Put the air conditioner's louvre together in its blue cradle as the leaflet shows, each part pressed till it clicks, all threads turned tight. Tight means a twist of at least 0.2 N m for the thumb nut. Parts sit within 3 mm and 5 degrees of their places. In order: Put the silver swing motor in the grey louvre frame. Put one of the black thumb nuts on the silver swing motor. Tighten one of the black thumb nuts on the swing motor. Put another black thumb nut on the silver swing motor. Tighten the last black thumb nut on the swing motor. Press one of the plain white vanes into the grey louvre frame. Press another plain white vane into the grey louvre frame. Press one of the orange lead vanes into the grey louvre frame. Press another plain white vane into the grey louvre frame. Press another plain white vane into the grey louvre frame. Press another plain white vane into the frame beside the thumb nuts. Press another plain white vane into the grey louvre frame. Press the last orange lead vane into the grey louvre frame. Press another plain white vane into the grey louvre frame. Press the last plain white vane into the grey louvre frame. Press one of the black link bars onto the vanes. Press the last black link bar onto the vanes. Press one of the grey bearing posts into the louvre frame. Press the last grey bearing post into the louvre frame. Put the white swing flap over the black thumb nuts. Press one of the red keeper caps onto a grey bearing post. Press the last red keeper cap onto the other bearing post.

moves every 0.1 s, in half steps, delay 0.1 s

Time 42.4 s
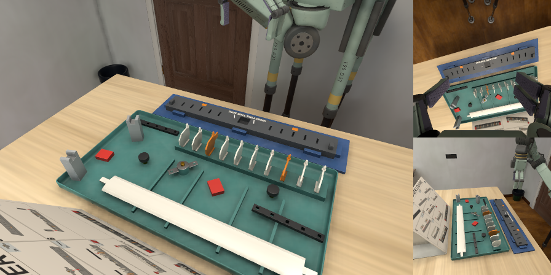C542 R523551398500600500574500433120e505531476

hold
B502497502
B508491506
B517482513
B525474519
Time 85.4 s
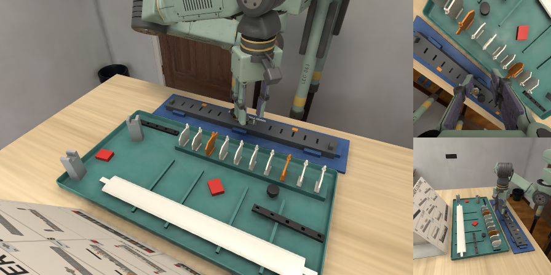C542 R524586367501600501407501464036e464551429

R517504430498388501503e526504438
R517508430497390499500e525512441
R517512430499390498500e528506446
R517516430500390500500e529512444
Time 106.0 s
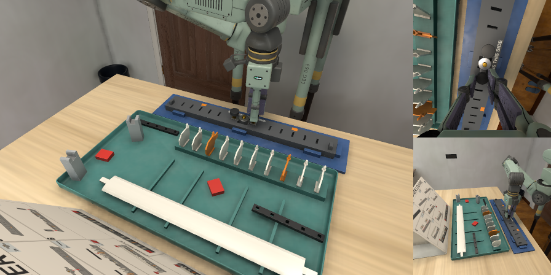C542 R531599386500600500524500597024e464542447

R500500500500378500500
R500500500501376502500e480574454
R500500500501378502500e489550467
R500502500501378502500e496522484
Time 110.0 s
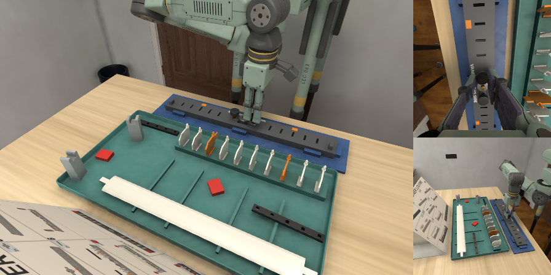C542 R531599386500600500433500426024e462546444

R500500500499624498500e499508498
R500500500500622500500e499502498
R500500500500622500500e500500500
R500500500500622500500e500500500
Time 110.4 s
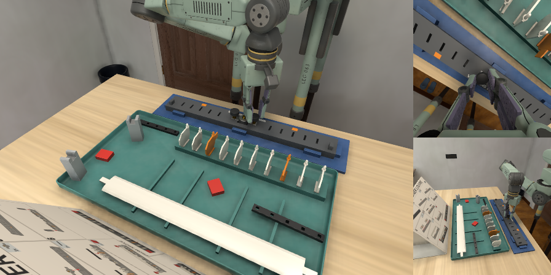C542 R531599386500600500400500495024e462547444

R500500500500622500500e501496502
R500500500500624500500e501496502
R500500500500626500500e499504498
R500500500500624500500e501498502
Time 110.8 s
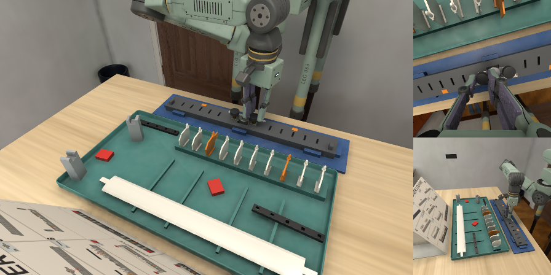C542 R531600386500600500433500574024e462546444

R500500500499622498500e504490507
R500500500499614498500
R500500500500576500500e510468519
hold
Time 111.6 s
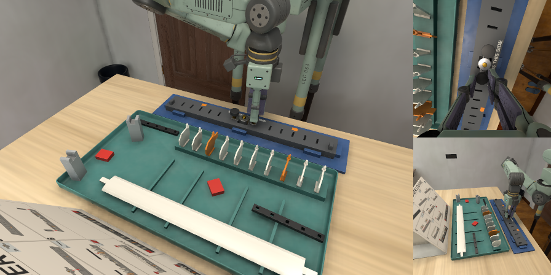C542 R531600386500600500527500596024e464542447

R500500500500408500500
R500500500500384500500e476572460
R500500500498380501500
R500500500498382501500e491542475
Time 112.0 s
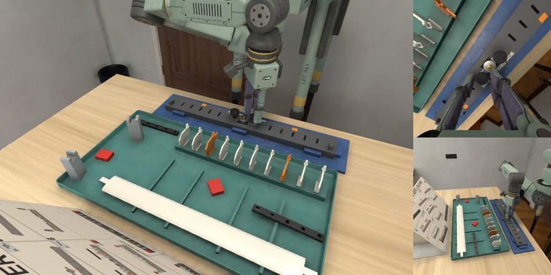C542 R531599386500600499461501592033e459555440

R500500500501382502500e499512489
R500500500501382502500e502496499
R500500500501380502500e499500498
R498500501500382500500e501498502
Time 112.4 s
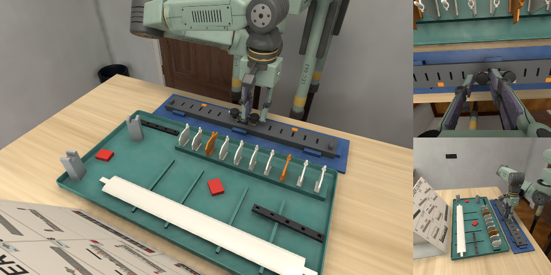C542 R531599386500600499405500530033e459556439

R500500500500382500500e501498502
R500500500500382500500e498508496
R500500500500378500500e498506496
R500500500500382500500e500494504
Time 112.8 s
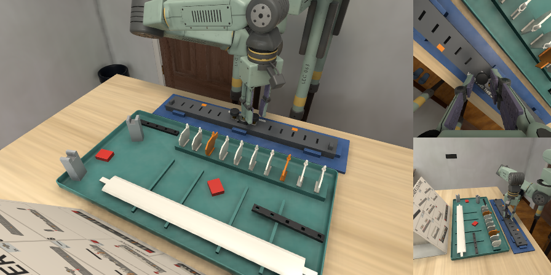C542 R531599386500600500415500447033e459557438

R500500500498380501500e502494504
R500500500498382501500e500508496
R500500500501382502500e500502496
R500500500501380502500e502490504
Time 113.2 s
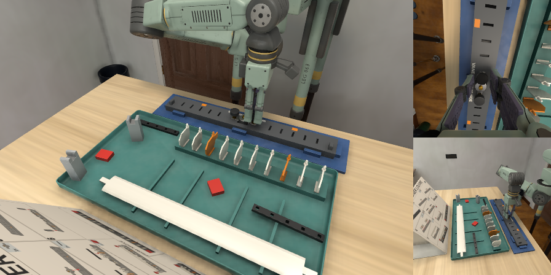C542 R531599386500600499485499401033e459557438

R500500500500378500500e501492506
R500500500500382500500e498508496
R500500500500380500500e498508496
R500500500500382500500e502494504
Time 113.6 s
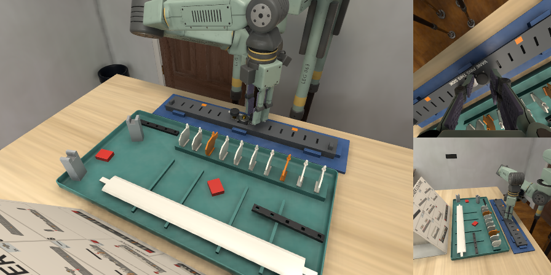C542 R531599386500600499566500425033e459557438

R500500500500394500485e503490505
R500500500500476500500
R500500500500566500500e514444531
R500500500500610500500e515442533
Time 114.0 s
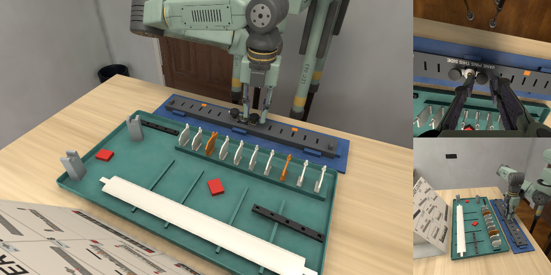C542 R531600386500600500591500458026e460551442

R500500500500618500500e509472516
R500500500500620500500e503490505
R500500500500620500500e499498503
R500500500499622498500e497508499
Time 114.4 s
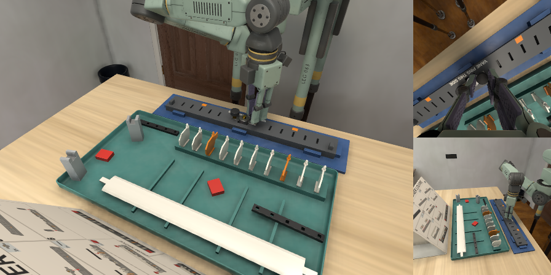C542 R530600386500600500538500408024e462547444

R500500500499622498500e500502500
R500500500500618500500e501496502
R500500500500618500500e500500500
R499500498500620500500e499504498
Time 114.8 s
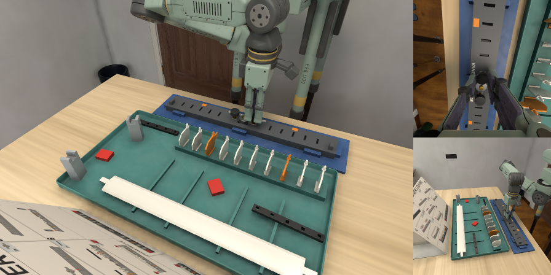C542 R531600386500600500453500412024e462547444

R499500498500622500500e498504496
R499500498500622500500e501496502
R499500498498618501500e502494504
R499500498498618501500e498502501
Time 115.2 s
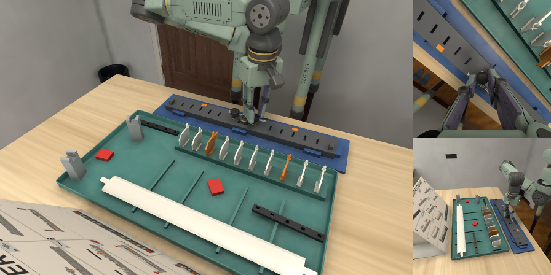C542 R531600386500600500401500489024e462547444

R499500498500620500500e497504499
R497500499500620500500e498502501
R497500499500622500500e501494506
R498500501500622500500e500498504
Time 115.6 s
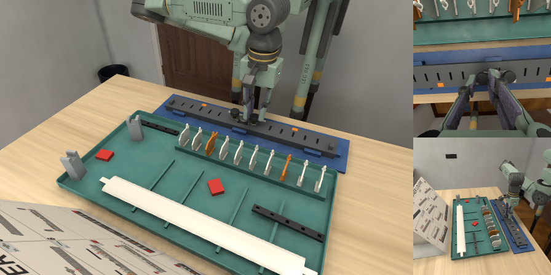C542 R531600386500600500427500568024e462547444

R500500500500490500500e500500500
Re499502498
hold
hold
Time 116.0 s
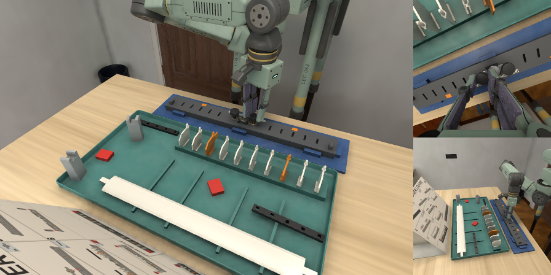C542 R531600386500600500432500573024e462547444

hold
R500500500500532500500e498506496
R500500500500562500500e500498500
R500500500500562500500
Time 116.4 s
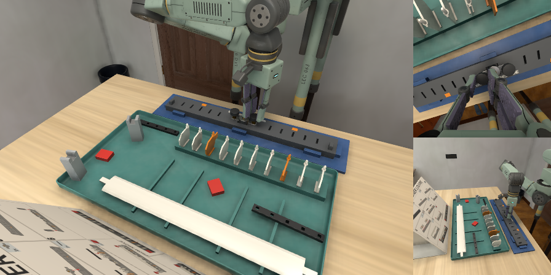C542 R531600386500600500443500582024e462548444

R500500500500544500500e502494504
R500500500500524500500
hold
R500500500500504500500
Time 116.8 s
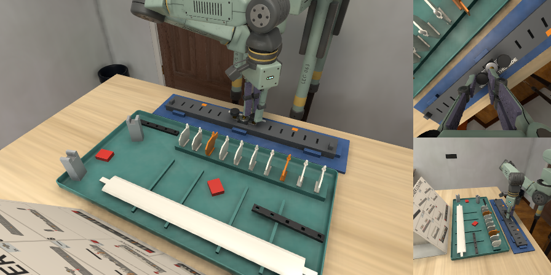C542 R531600386500600500466500594024e462547444

hold
R500500500500502500510
R500500500500502500509
hold
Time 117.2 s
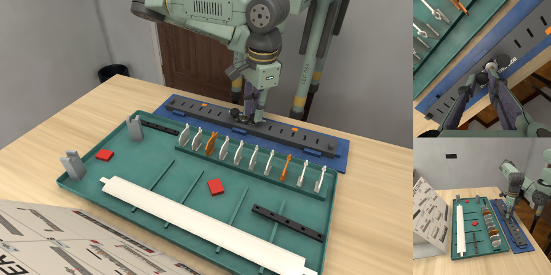C542 R531600386500600500467500594029e462547444

hold
hold
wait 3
R502502499
hold
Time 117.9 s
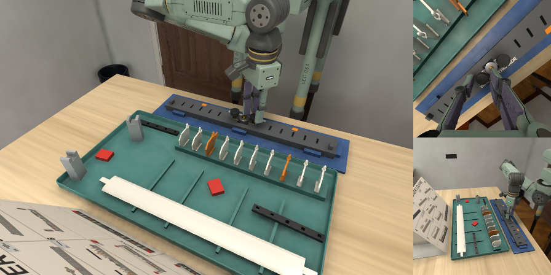C542 R531600386500600500467500595033e462546444

hold
hold
R486480496500494500500
R471460488500486500495e495510507
R446456479500474500500e489526508
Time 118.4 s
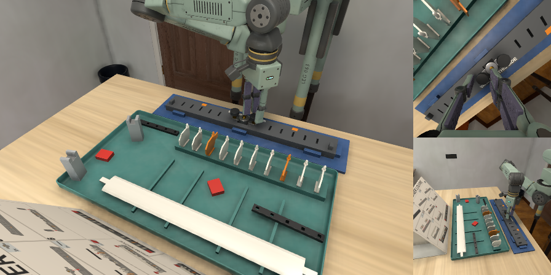C542 R529597385500600500465500594033e462547445

R425462470500464500491
R408470463500456500500e491522516
R400476461501452502497e493510522
R394486459501450502500e498500522
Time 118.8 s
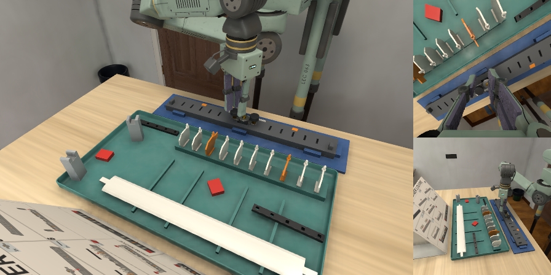C542 R515590380501600500445501583024e459552447

R397496460501452502496e500498516
R400506461501454502500e500496513
R410516464498458501500e500498509
R436534473498468501500
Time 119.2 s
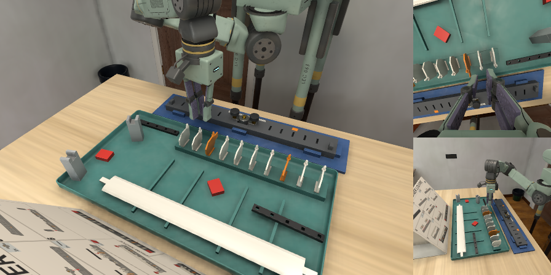C542 R494589371501600501420500559017e459552451

R459544483499480503500
R480532493499490503500
hold
R500500500
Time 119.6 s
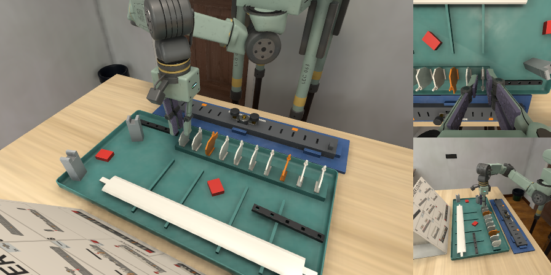C542 R484596367500600501411500545017e458556451

hold
hold
R500516500
R500532500
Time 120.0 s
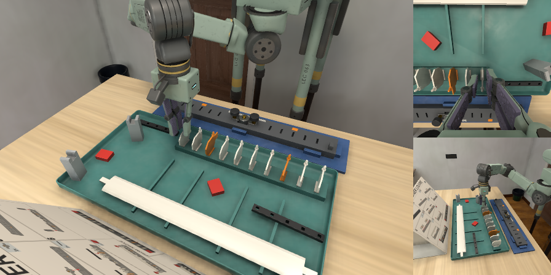C542 R484596367500600500411500545017e458556451

R500540500
R500536500498500501483
R498524501
R498512501
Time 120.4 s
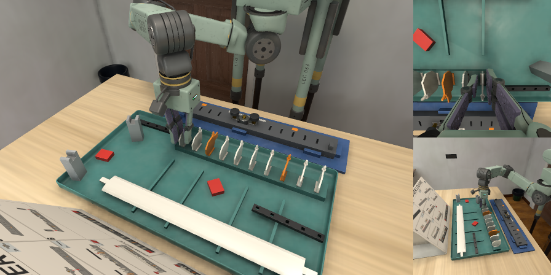C542 R484604368499600500411499545013e457560452

hold
hold
R502486499
R501468502
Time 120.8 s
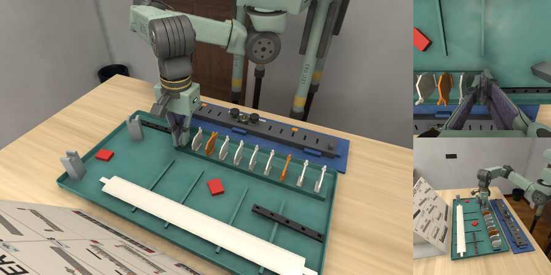C542 R484604368499600500411499545002e457559452

R499462514
R496466531
R495474562e507478564
R491478589e515470599
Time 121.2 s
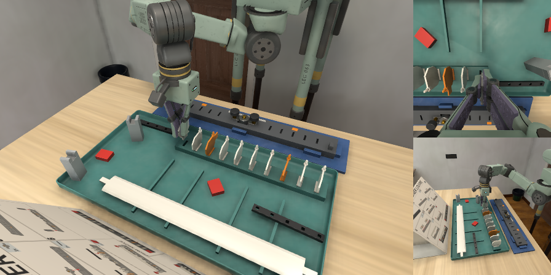C542 R483597372499600499411500545002e458555459

R490484608e517486616
R492490616
R492498611e529504618
R491502602502502499500e541494614
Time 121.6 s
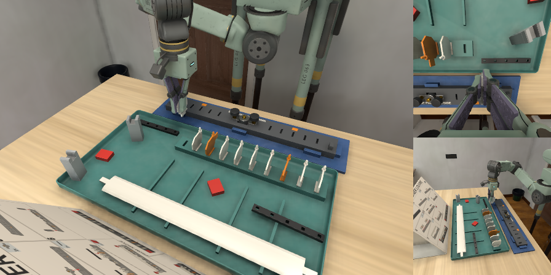C542 R482594394499600499411500545002e463554484

R493508576e535498581
R494514548e520510555
R497518520
R500516504
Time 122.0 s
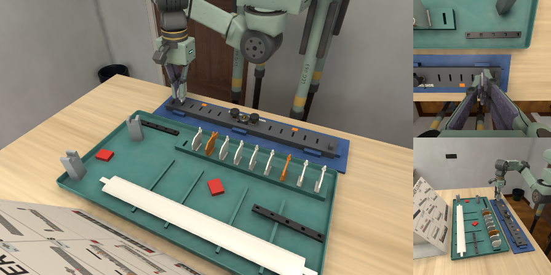C542 R480596408499600499411500546002e468555496

hold
R500504500
hold
hold
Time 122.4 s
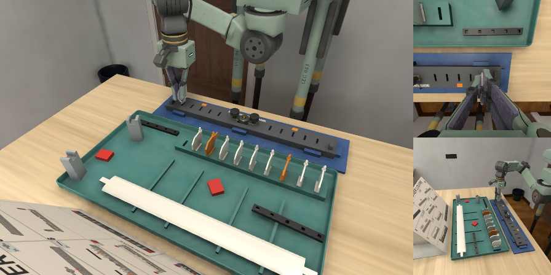C542 R480598409499600500411499546002e467556496

hold
R500502500
R498506501499498498500
R498510501
R498512501
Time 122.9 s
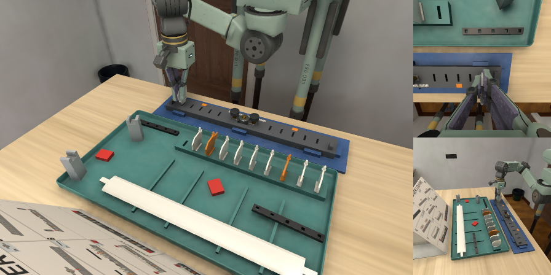C542 R480599409500600499411501545002e467557497

R500512500
R500512500
R500512500
R500510500
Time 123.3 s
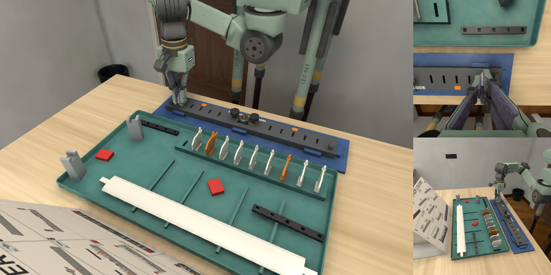C542 R480602409500600499411500545002e467558497

R500512500
R500514500
R500514500
R500512500
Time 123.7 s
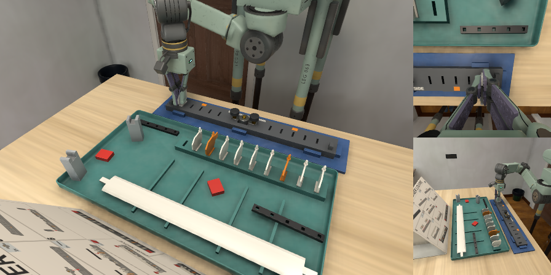C542 R480602409500600499411500545002e467558497

R500508500
R500504500
R500500500
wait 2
R500500500500500500510
R500500500500500500506
hold
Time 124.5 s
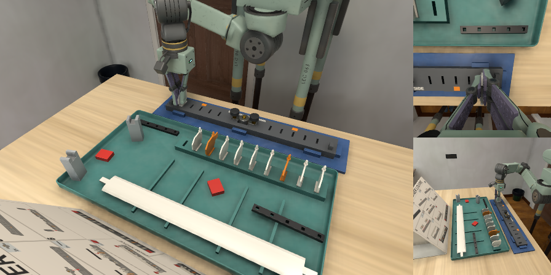C542 R480602409500600499411500545008e467558497

hold
hold
hold
hold
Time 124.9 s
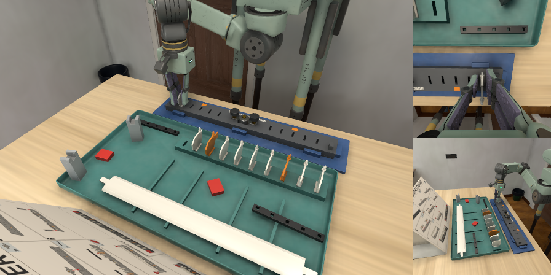C542 R480602409500600499411500545015e467558497

hold
hold
R500478500
R499456498
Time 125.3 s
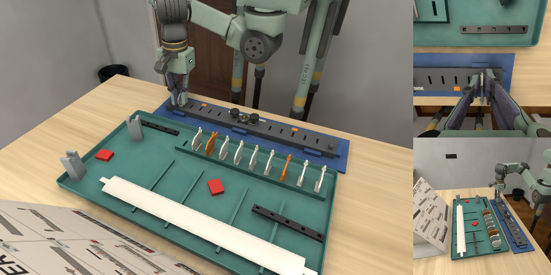C542 R480602409500600499411500545012e467558497

R503446489
R508450473
R513462448
R519472426500500500503
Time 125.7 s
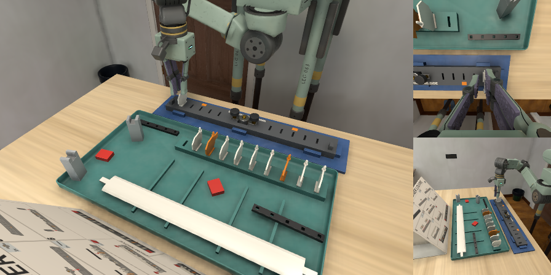C542 R481590403500600499411500545012e466550490

R524484410
R527492402500500500500
R526502400
R525508403500500500500e490488396
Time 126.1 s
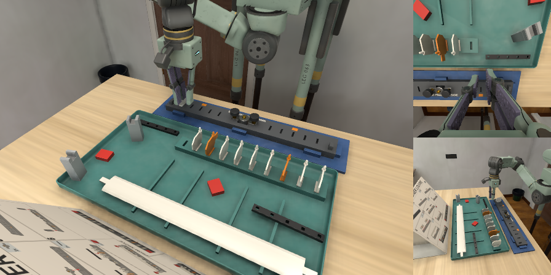C542 R487588383500600500411500545015e464543469

R526516404e483520391
R523524415e486530406
R516534437e494524433
R510534459
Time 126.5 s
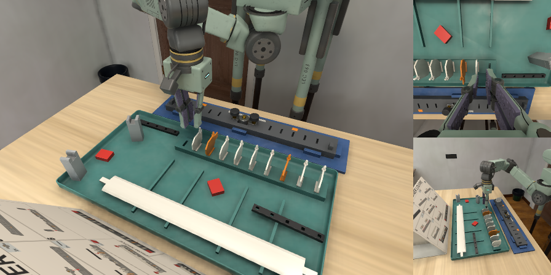C542 R491593366500600501411500545015e461547449

R504524482
hold
hold
R500500500500500500500
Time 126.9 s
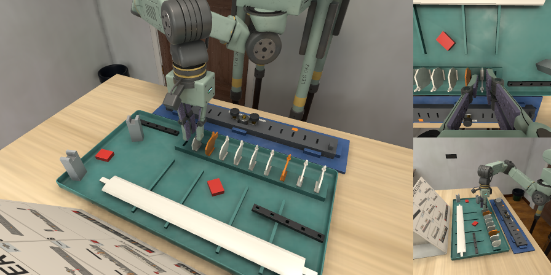C542 R492596364500600500411500545015e461548448

hold
R500500500
hold
hold
R500516500
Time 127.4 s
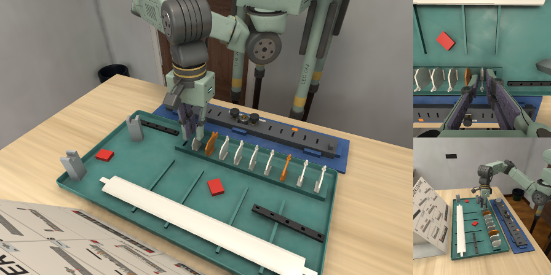C542 R492596363500600500411500545015e461548447

R500530500
R500538500
R498536501500500500485
R500526500
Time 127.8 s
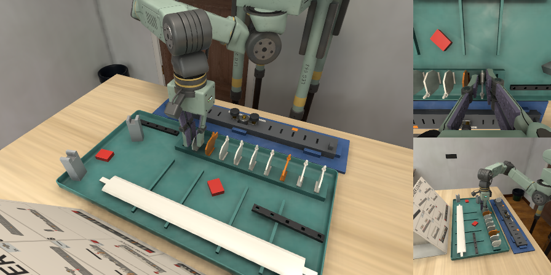C542 R492603364500600500411500545015e460551448

R500514500
hold
hold
hold
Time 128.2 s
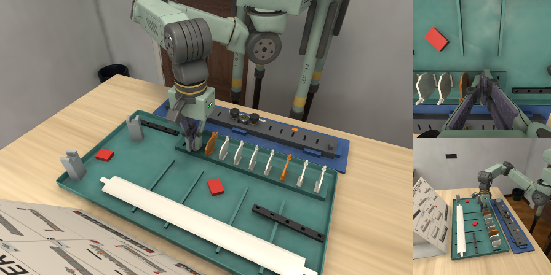C542 R492604364500600500411500545002e460552448

hold
hold
R500484500
R499468503
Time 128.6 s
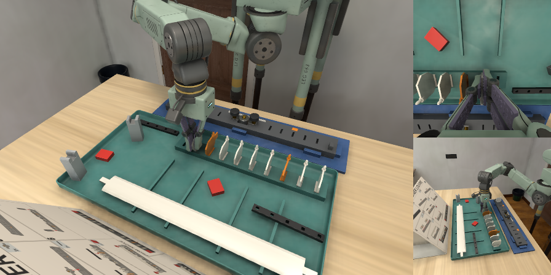C542 R492603364500600500411500545002e460551448

R499462514
R496468531
R491474564
R487478591
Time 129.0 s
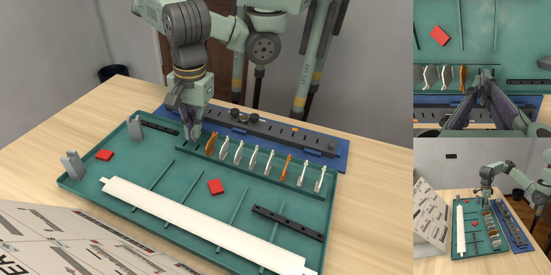C542 R491597368500600500411500545002e460549451

R488486609
R486492617
R486496614
R488502604
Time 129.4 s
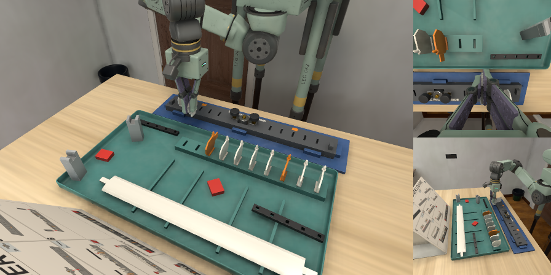C542 R488594394500600499411500545002e462551479

R492508577e513530575
R494514548
R496518522
R499518507
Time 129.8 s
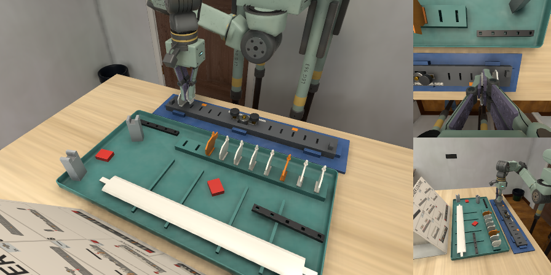C542 R487597406500600500411500545002e464557491

R500510500
hold
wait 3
R500502500
R500506500500502500500
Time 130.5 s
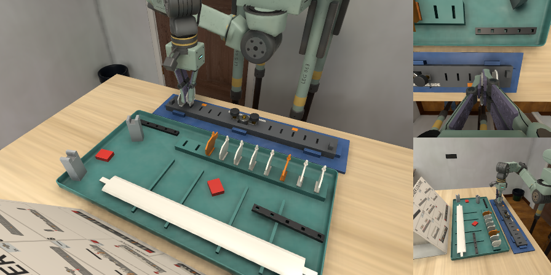C542 R487598406500600500411500545002e464557491

R502510499
R502512499
R500512500
R500512500
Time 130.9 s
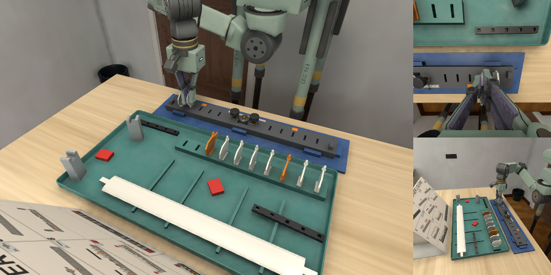C542 R487600406500600500411500546002e464558491

R500512500
R500512500
R500512500
R500512500
